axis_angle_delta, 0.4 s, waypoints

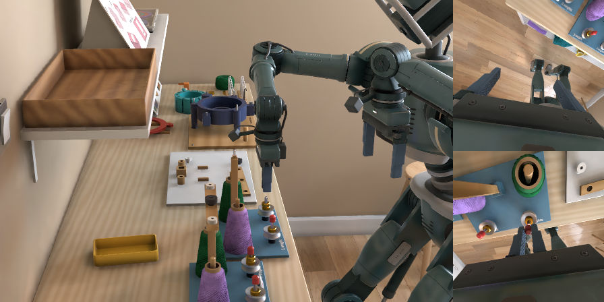R 429 -67 108, 1 0 -100, -20 -98 0, 14. L 307 286 301, 0 0 -100, 0 -100 0, 110. Base. Camera 964 1445 830, -25 -90 -36, -96 27 0

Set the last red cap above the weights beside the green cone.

right position: 0.0 -0.1 -2.0; gripper: 0.8
left position: 0.0 0.0 0.0
base: 0.0 0.0 0.0
